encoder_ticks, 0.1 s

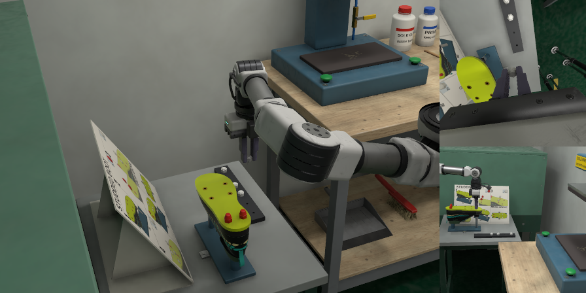R joints -62 109 85 111 71 88 -11, 691 26 989, 1 0 -100, -64 -77 -1, 15. Torso joints 612. Base. Camera 125 1052 1717, 46 -72 -51, -85 -52 -3
1348,3286,3010,3313,2855,3047,1927,15,612,0,0,2048

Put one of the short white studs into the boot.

1324,3292,3000,3290,2842,3064,1620,0,613,0,0,2048
